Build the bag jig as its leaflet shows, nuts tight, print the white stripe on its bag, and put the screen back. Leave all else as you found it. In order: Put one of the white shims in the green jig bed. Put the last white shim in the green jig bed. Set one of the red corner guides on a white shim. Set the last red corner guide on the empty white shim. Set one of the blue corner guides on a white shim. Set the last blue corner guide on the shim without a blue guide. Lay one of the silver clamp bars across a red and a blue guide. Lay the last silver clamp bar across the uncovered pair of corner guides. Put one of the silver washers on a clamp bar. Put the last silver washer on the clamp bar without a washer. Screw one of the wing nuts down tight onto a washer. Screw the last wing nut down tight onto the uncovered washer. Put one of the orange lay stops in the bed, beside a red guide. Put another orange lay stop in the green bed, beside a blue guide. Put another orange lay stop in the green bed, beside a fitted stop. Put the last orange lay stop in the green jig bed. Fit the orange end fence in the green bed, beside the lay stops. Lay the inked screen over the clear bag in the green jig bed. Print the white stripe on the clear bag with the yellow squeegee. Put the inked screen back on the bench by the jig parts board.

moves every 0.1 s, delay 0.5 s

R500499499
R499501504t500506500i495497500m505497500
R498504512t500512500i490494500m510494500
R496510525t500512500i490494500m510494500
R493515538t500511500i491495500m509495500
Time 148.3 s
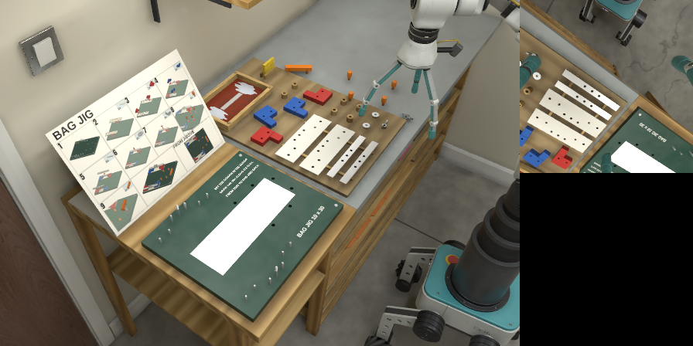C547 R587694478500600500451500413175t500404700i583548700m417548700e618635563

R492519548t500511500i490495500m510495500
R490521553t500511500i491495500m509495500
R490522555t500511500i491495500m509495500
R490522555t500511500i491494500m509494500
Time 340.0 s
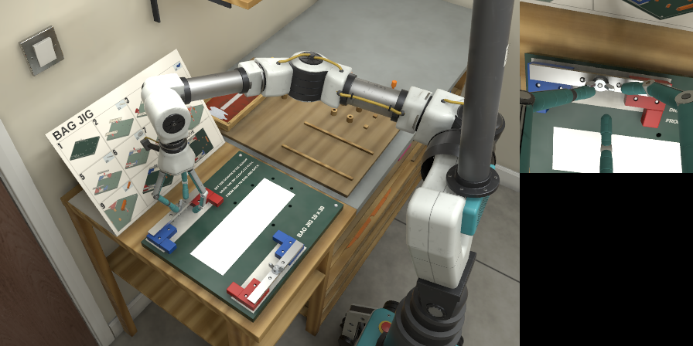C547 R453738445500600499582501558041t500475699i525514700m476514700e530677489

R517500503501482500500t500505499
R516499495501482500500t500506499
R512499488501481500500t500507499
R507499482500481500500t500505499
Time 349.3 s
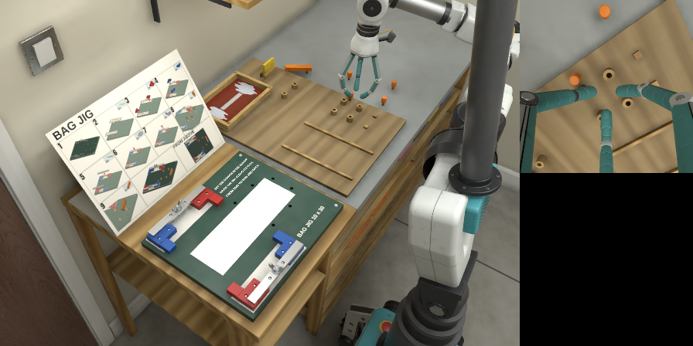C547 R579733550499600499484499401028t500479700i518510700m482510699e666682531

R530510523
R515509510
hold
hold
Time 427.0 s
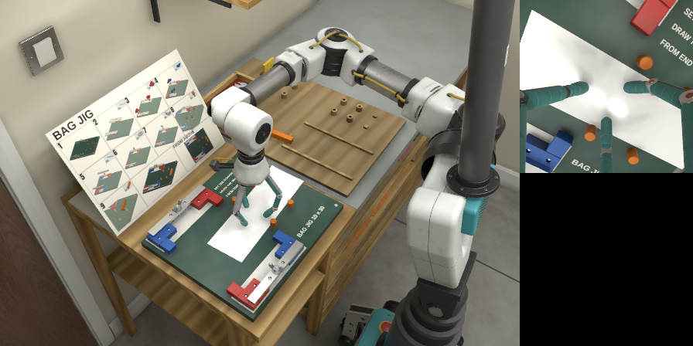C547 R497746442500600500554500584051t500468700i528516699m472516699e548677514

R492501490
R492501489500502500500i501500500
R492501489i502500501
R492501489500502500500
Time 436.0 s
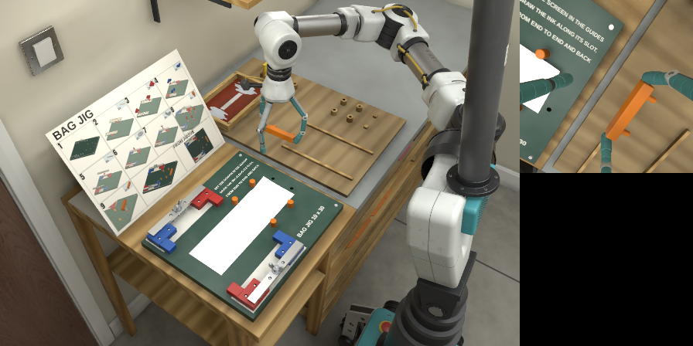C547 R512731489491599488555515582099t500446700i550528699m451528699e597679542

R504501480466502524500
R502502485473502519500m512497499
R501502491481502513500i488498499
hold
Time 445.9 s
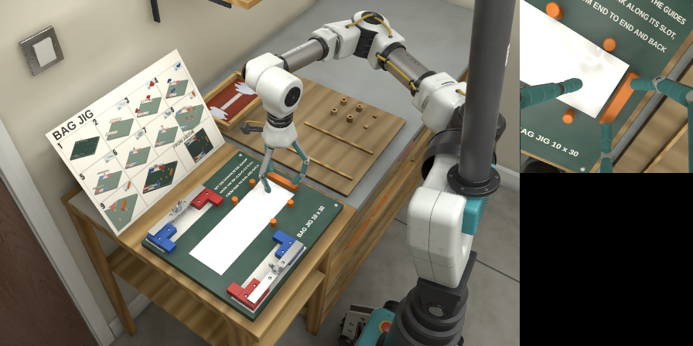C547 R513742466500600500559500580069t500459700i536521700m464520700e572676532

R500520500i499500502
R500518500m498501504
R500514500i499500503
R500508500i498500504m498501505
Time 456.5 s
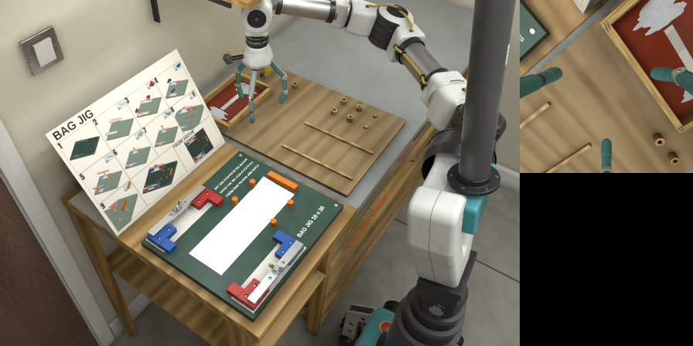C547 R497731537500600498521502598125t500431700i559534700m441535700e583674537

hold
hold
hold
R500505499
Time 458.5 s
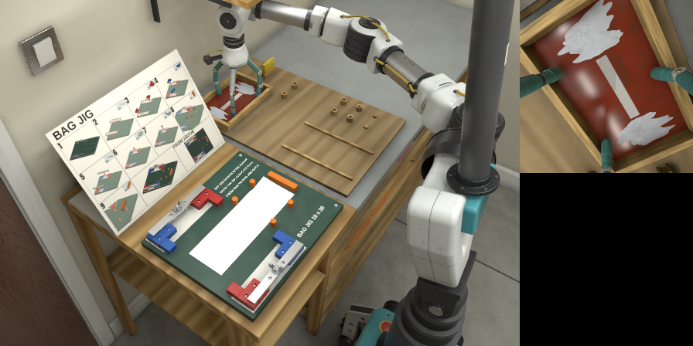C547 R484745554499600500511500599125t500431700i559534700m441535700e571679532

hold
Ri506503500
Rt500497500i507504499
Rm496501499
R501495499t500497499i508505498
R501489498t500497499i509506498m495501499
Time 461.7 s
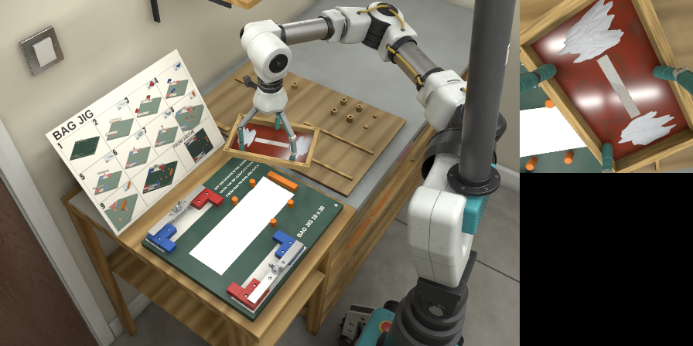C547 R507732483501600505598498519137t500423699i562536700m435539699e575671533

R467499430500509501500i534521488
R467499429501509501500t500490498i535521488m484498497
R468498431501508501500i536522487
R469499432501508501500i537522487
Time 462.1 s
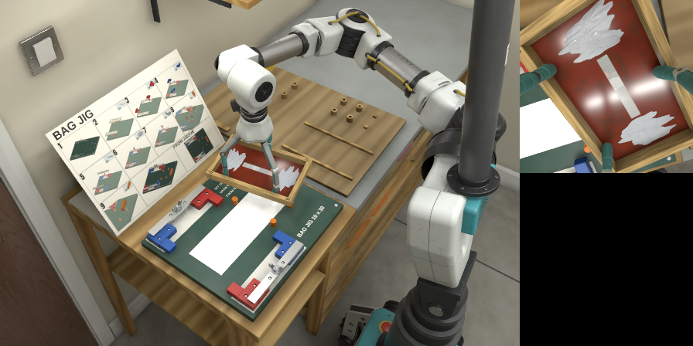C547 R497732459501600506600498506137t500423700i563536700m435539700e555668519

R475503443501506501500i538523486m483498496
R483511460500505501500i539523485
R491517479t500489497i540523485
R496519492m482498496
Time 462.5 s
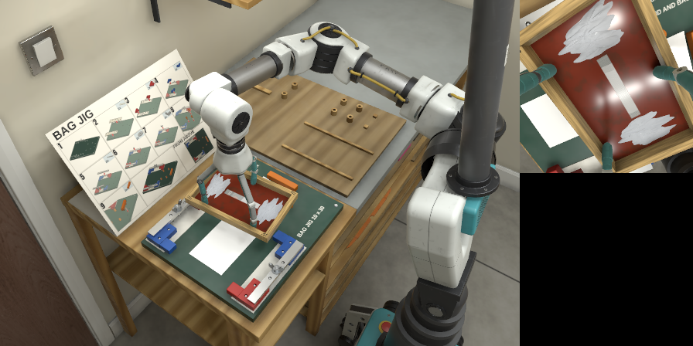C547 R485732435502600507600498495137t500423700i562536700m435539700e538667500

R499515498i541524484
R501508499m481498496
Ri540525484
Rm480498496
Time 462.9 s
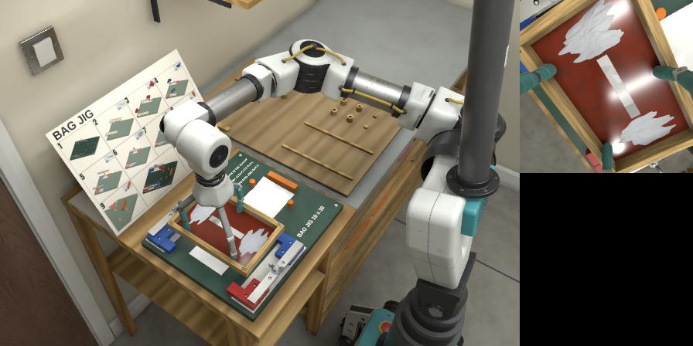C547 R478734420502600507599499489137t500423700i562536700m435539700e530667486

hold
Rt500488497m480498496
R500500499t500488498m479498496
R501502499501500500500
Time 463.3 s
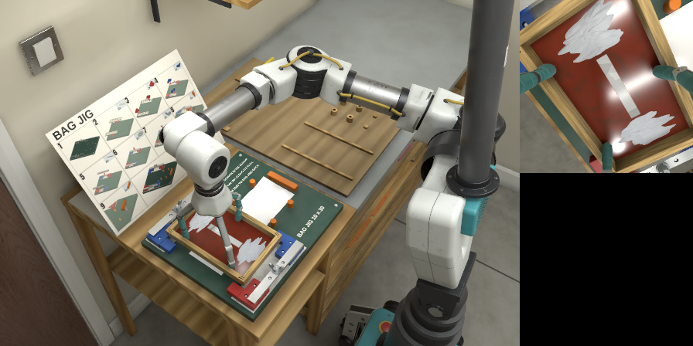C547 R477739419502600507599499488137t500423699i563536700m435539700e529670485

R501503499
R502502498t500488497
R502501498500500499500m479498495
R501501498499500498500
R500501498t500487497m478499495
R498501498499501499500
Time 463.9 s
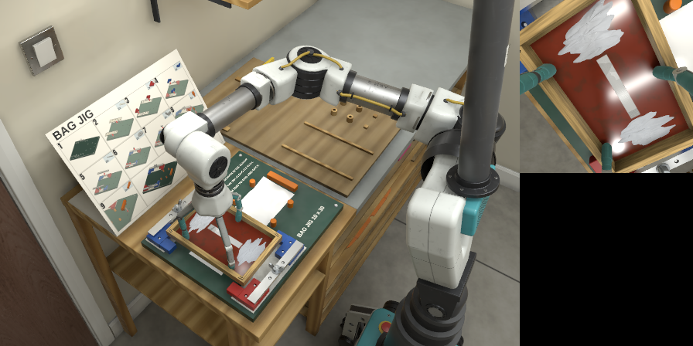C547 R477740419502600507599499488137t500423700i562536700m434539700e529671485

R499500498499500500500
R500501499497500502500
R501502500496500503500m477499495
R502502500496500503500t500487497i541524484
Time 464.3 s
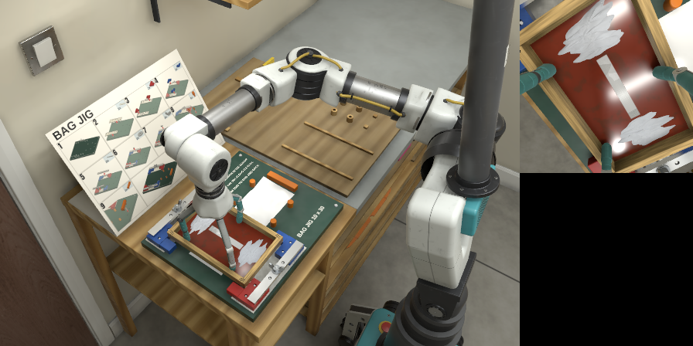C547 R478741418503600507599498488137t500423700i562536700m434538700e529672485

R502502500
R501501499499500501500
Rt500487497m477500495
R500499499i542524484
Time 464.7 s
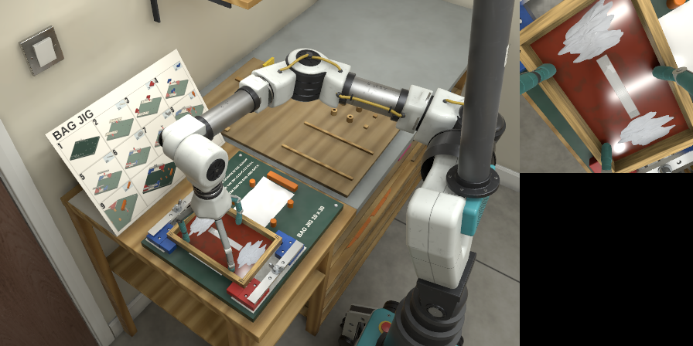C547 R477742418502600504599498488137t500423700i562536700m434538700e530673487

hold
Rt500486497
R500500499m476500494
R500503499
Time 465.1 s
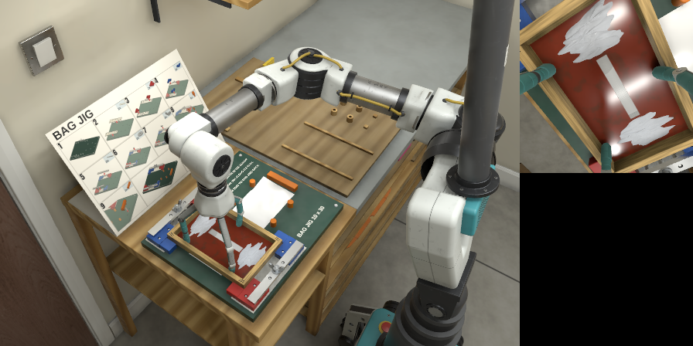C547 R478743418500600501599500488137t500423700i561536700m434538700e531674489

R501505499i542524484m476500494
R501506499t500489497
R501505499
hold
Rt500491498
Rt500492498i543523484
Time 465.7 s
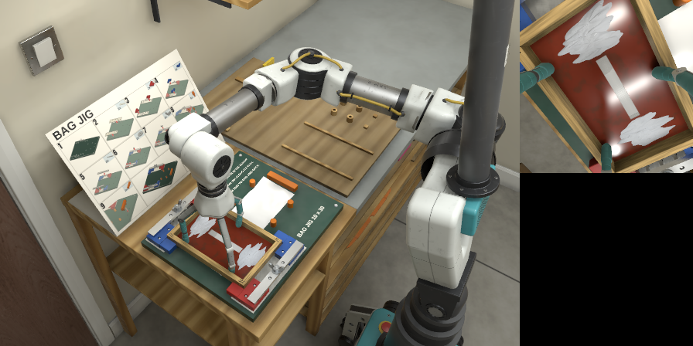C547 R477744418500600501599500488139t500420699i561536700m433539700e531674489

hold
Rt500493498
R500500499t500504500i508503497m498497499
Rt500512501i495496499m508494500
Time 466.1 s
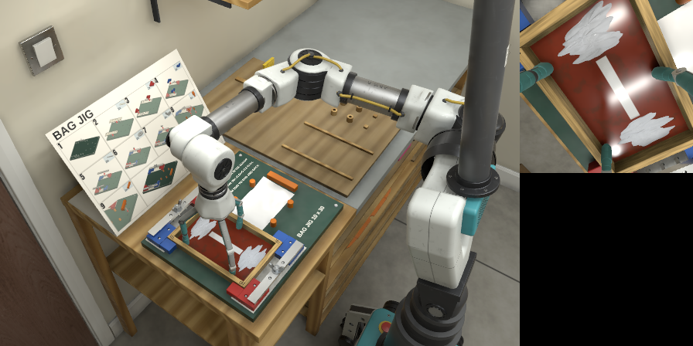C547 R478745418500600501599500488140t500420699i560536700m433539699e531675489

R500499499t500514501i492494500m510493500
Rt500513500i489493500m512494500
Rt500511500i489494500m512495500
R501498498t500512500i490494500m511494500
R501493498t500512500i489494500m511494500
R501485498t500512500i489494500m511494500
R501475500t500512500i490494500m511494500
R501468501t500512500i490494500m510494500
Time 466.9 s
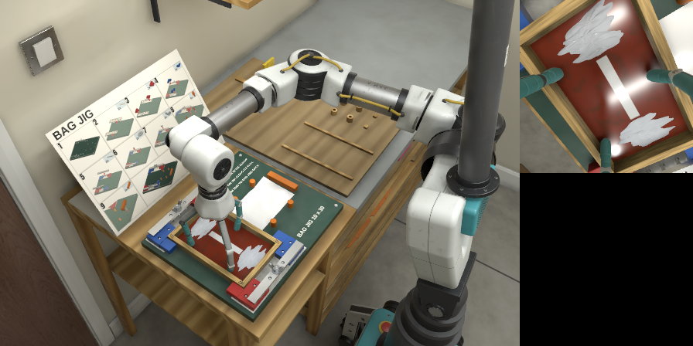C547 R478745419500600501599500488116t500434700i553531699m442532699e531675489

R505468514500501500500t500512500i490494500m510494500
R510474533500503500500t500512500i490494500m510494500
R516483554500505500500t500512500i490494500m510494500
R521492567500506500500t500512500i490494500m510494500
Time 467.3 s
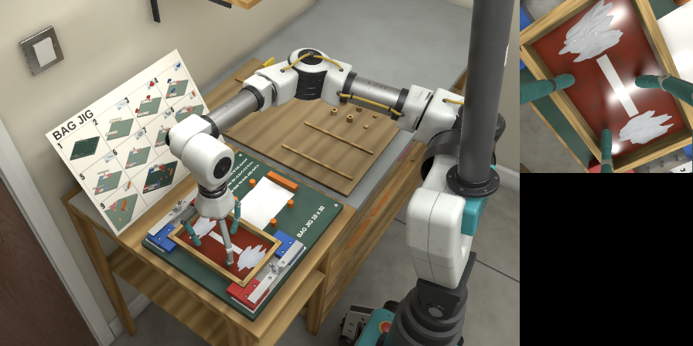C547 R478742418500600501599500488080t500452700i538522699m459524699e531673489

R523496572500506500500t500511500i496498500m510494500
R524498574500506499500t500505500i496498500m504498500e545501554
R523499574500506499500t500503500m504498500
R523499574500506499500t500513495i483490494m516491494
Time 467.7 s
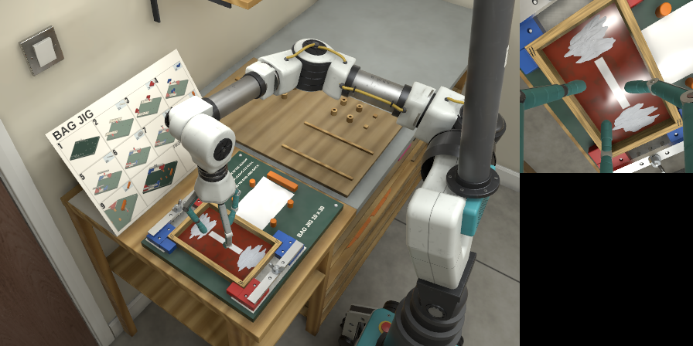C547 R479733423500600501599501487054t500466700i527516699m470518699e533669492

R522499574501506500500t500501500i499500500m501499500
R521499575501507500500m497501501
R520499575501507500500m493504503
R519499575500507499500i503501501
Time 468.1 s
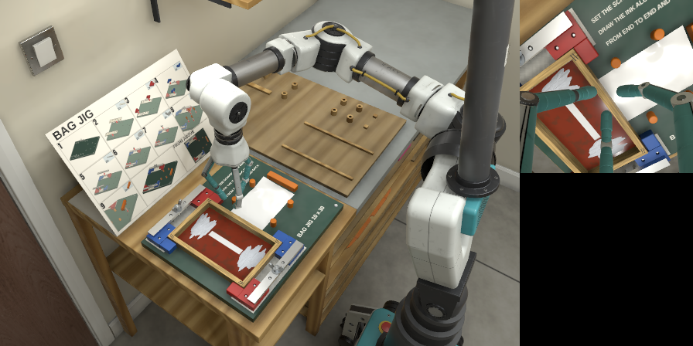C547 R487731450500600501598501479029t500480700i518511699m481511699e551669516

R518499575500506499500
R517498575500506500500
R516498575501506500500
R514498576501506500500
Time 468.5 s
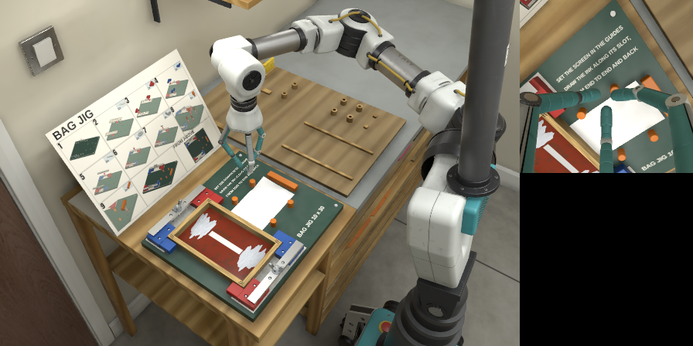C547 R494731473499600501596501473021t500483699i514508698m485508698e564670527

R513499576501506500500e530501510
R511499576501507500500
R510498577501507500500
R509498576501507500500
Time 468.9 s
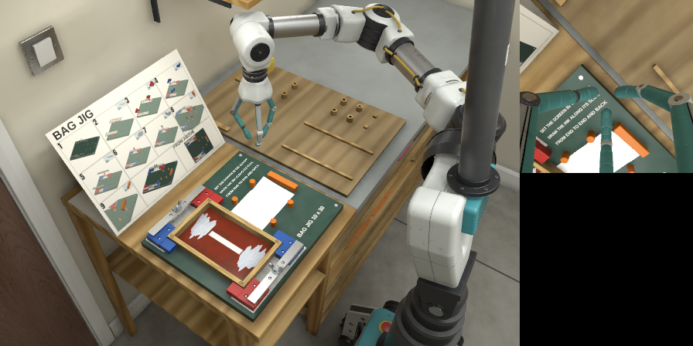C547 R500731499500600500594500465025t500481699i517509699m483510699e580672536

R508498577501506500500
R507498577501506500500
R506498577501506500500
R506498576501507500500
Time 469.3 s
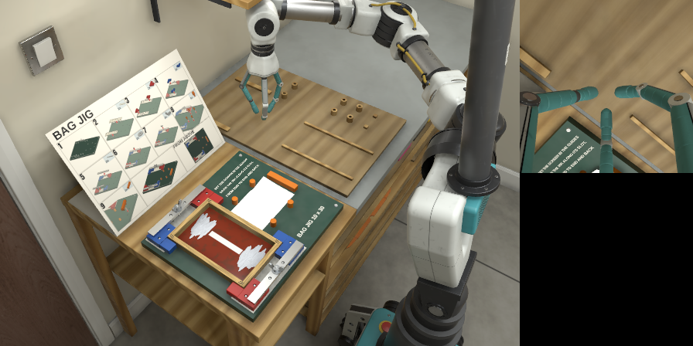C547 R505731530500600500590500457025t500481700i517509699m483510699e593673540

R506498574501507501500
R506498571501506501500
R505498564502505501500
R503499551502504500500
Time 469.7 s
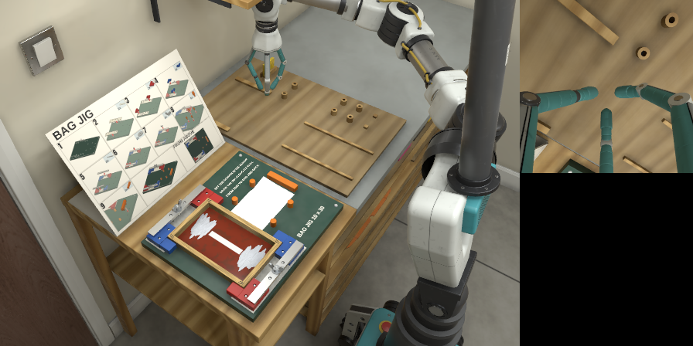C547 R507731557500600500587500451025t500481700i517509699m483510699e594673540

R502498534502503500500
R502498517
hold
hold
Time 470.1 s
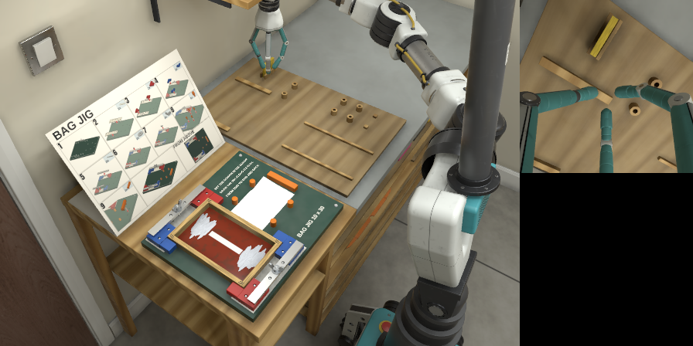C547 R509731580500600499583499445025t500481700i517509699m483510699e588672539

hold
hold
hold
hold
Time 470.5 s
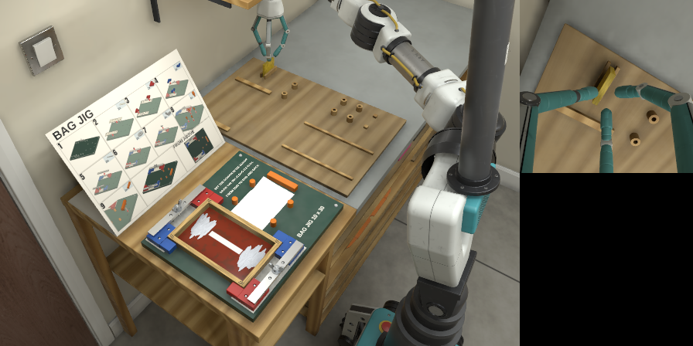C547 R510731595500600499581500441025t500481700i517509699m483510699e575671533

R502498495
hold
hold
hold
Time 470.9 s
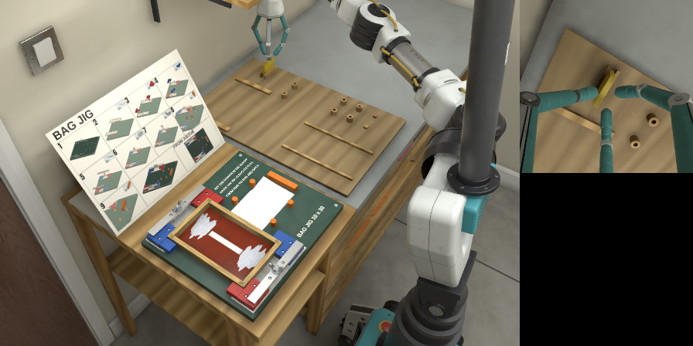C547 R510731596500600500581500441025t500481700i517509699m483510699e575671533

R501499497
R501505497
R501512496
R501518496500501500500
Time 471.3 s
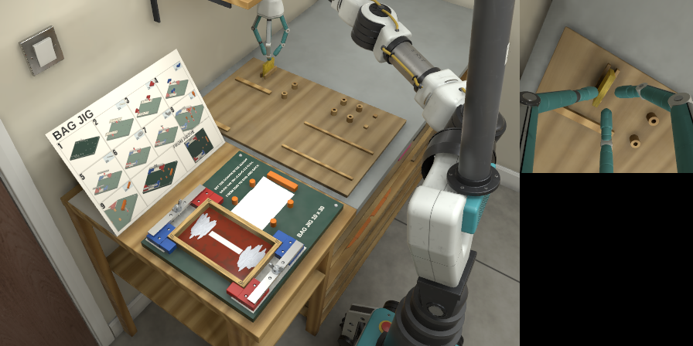C547 R510731595500600500581500441025t500481700i517509699m483510699e576671534

R501519497
R501518497
R501516497
R502514497
R502511498500500500500
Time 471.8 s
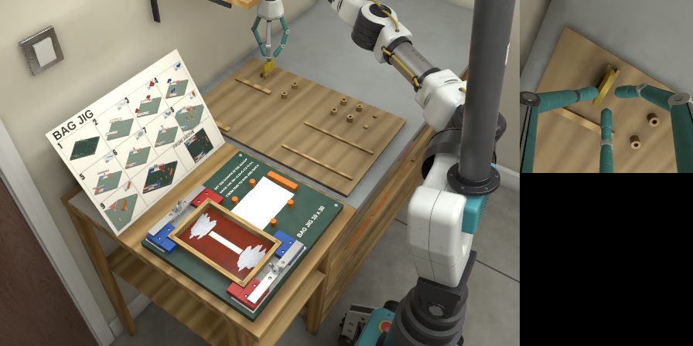C547 R510734595500600500581500441025t500481700i517509699m483510699e577672534

R501506498
hold
R501499497
hold
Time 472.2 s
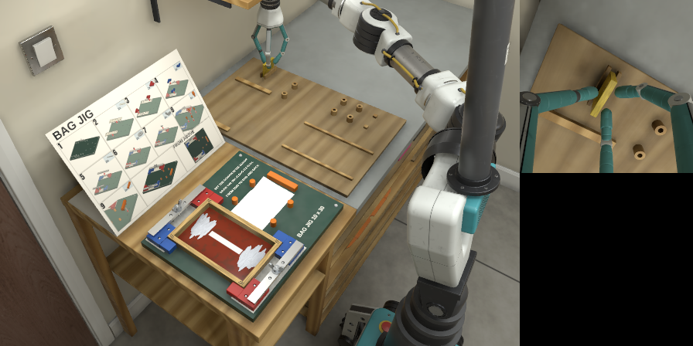C547 R510740595500600500581500441025t500481700i517509699m483510699e578676535

hold
Rt500503500i498499500m502499500
Rt500505500i496498500m504498500
Rt500505500i496498500
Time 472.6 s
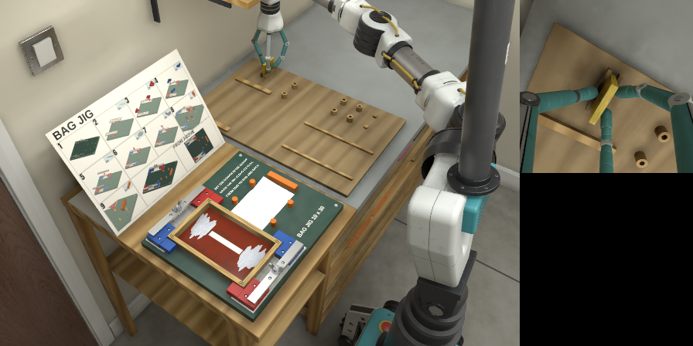C547 R510743595500600500581500441025t500481700i517509699m483510699e578677535

Rt500505500i496498500m503498500
Rt500505500i496498500m503498500
Rt500501500i496498500m503498500
Ri500499500m504498500
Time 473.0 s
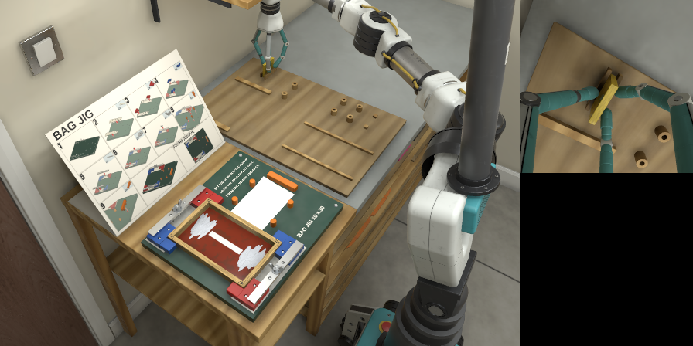C547 R510743595500600500581500441023t500483700i516509699m484509699e578677535

Rm504497500
Rt500500499i501500500m504497500
Rm504497500
Rt500506498i494496498m505497498
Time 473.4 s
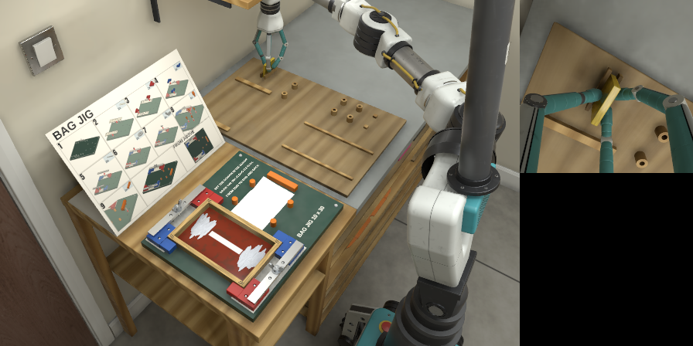C547 R510743595500600500581500441013t500487700i511507700m489507699e578677535

Rt500515495i485491493m513492493
Rt500522492i477486489m521486488
Rt500522492i480486490m520484489
R502497497i482486491m518484490
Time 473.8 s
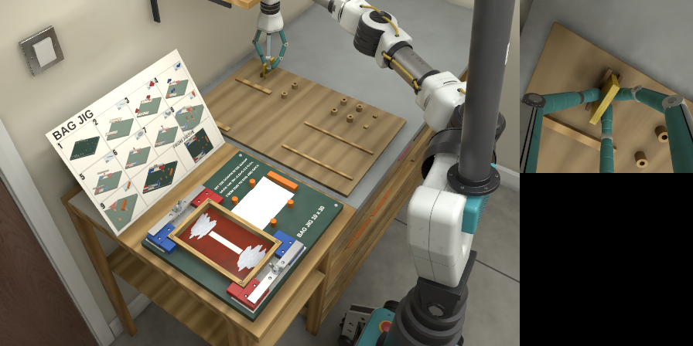C547 R510743595500600500581500441012t500486700i511507700m492505700e578677535

R502493497i483486491
R502487497t500520492
R501481497m517483490
R501477495
R500476485i484485491
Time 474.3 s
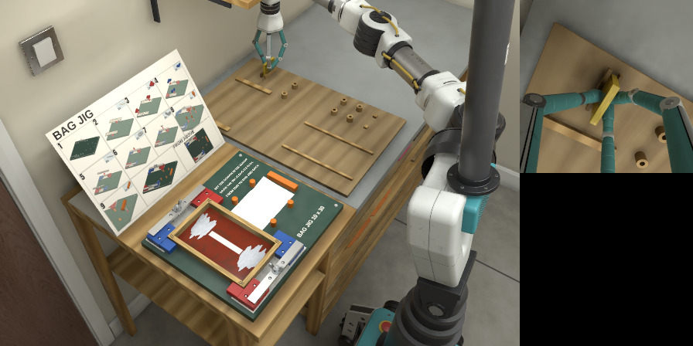C547 R510743595500600500581500441003t500489699i505505697m496505698e578677535

R498478471
R497484451m516482490
R495491435500500501500
R494497424t500521492i485484491m516481490e531504511
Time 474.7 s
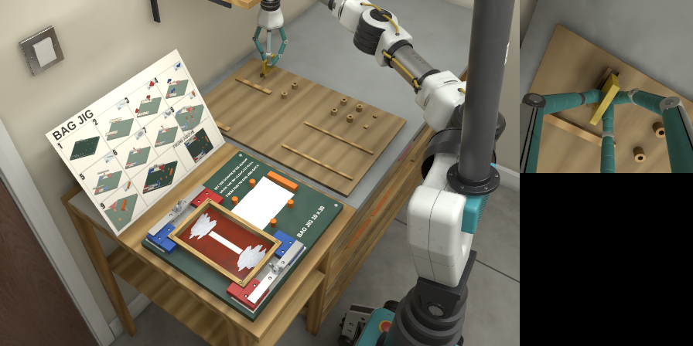C547 R510738595500600500580500441003t500488699i505505697m496504698e578674535

R493499421500500501500e523503507
R493499421
R493498421
R492498422i485484492m514481490
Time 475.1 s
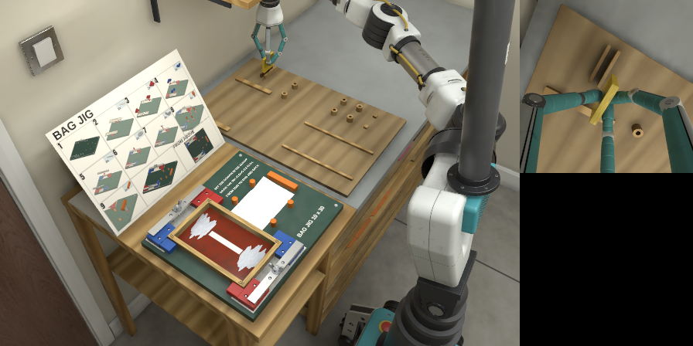C547 R509733582500600501580501441003t500488699i505504697m496504698e588673539

R491499422499500501500
R489499422
R487499422500500501500
R484498423i487484492m514481490e474497492
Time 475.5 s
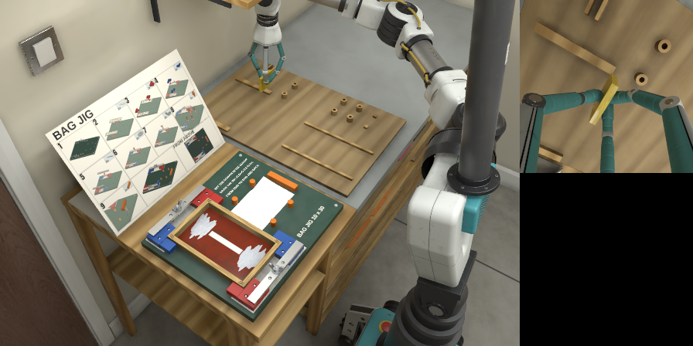C547 R506733555499600502580502441003t500488699i505504697m497504698e595673541

R482499424e470496490
R480498426
R479499426500500501500i488484492m513480490
R476499427
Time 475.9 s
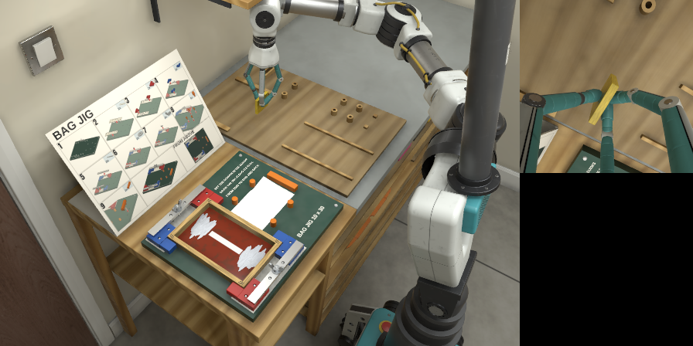C547 R503733529497600502580503441003t500488699i505504698m496504698e592674540

R474499427
R471499428500500501500
R468499430i489485493m512480491
R466499431
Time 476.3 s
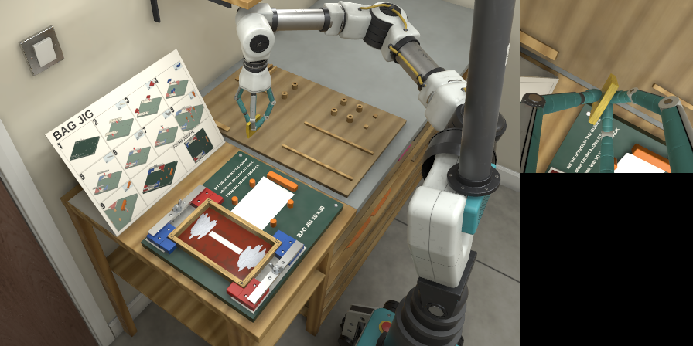C547 R497733507497600502580503441003t500487699i505503698m496503698e583672537

R465498431500501501500e452493458
R464499431e453494454
R464498432501500502500e455495450
R465499434
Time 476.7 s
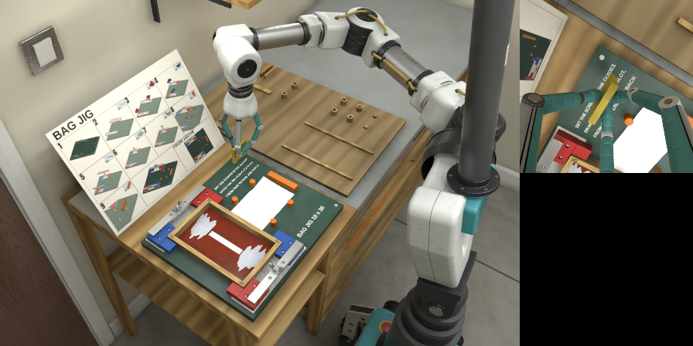C547 R487733482496600503580505441003t500487699i505503698m496503698e567671529

R467499437t500523491i490484493m511480491
R474501449
R482503463
R490503481
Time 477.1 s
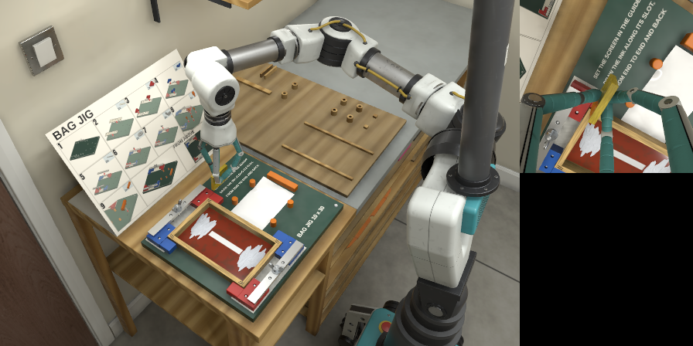C547 R474733456496600503580505440003t500487699i505503698m496503698e545669509

hold
Ri491483494
R501499499500500501500
hold
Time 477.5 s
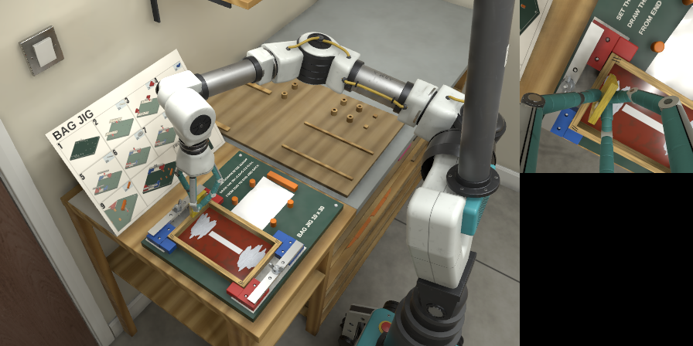C547 R464733438495600504580506440003t500487699i505503698m496503698e535668496

hold
R501504498501501500500
R501510498502501500500
R502515498503501500500
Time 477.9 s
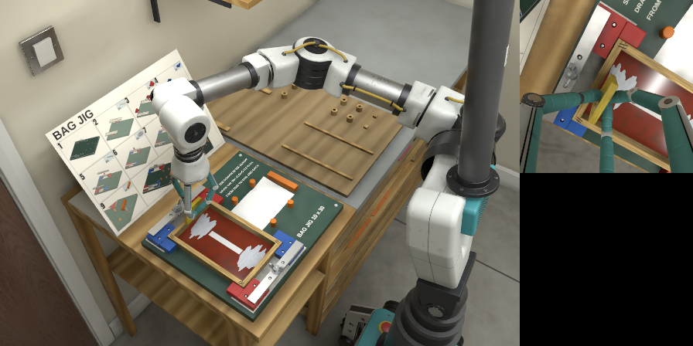C547 R462734435495600504580506440003t500487699i505503698m496503698e533669492

R502517499
R501515499502500499500
R502513498i491483493m511481492
R504508495
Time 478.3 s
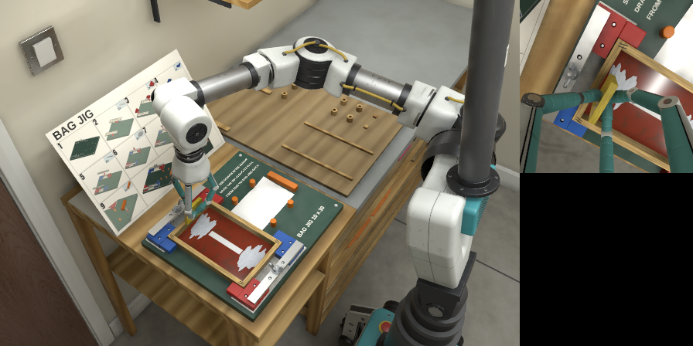C547 R463735435494600505580507440003t500487699i505503698m496503698e533669491

R509505492
R514505489
R517505486500500500500
R519505485t500524492i479490490m520489489
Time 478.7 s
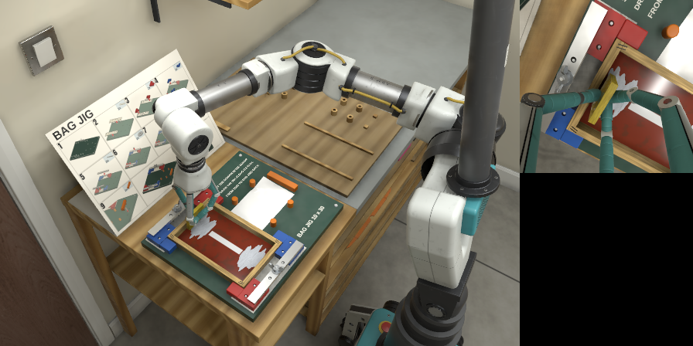C547 R463741435495600507579508440003t500487699i505503698m496503698e532672491

R520504484
R521504483
R521503483
R521503483
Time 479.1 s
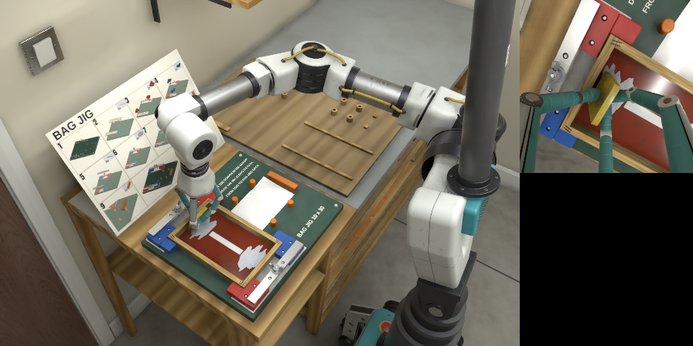C547 R466741433494600508579509440004t500485698i506502698m496502698e532671491

R521503484
R521503484
R521503484
R521503483
